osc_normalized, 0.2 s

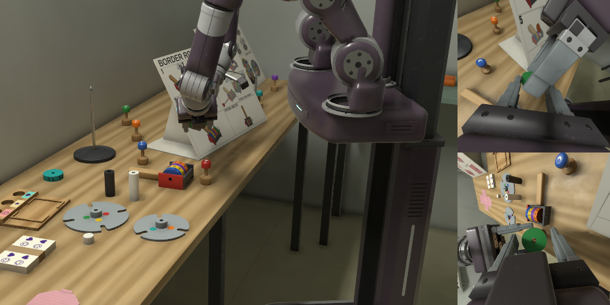R 389 -72 140, 35 61 -71, -6 -74 -67, 68. L 387 -51 133, -5 -74 -67, -100 0 8, 49. Base. Camera 461 1453 643, -10 -93 -36, -100 9 2

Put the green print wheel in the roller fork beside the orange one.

[0.001, -0.006, 0.013, 0.000, 0.000, 0.000, -0.46, 0.000, 0.005, -0.006, 0.000, 0.000, 0.000, 0.05, 0.000, 0.000, 0.000]
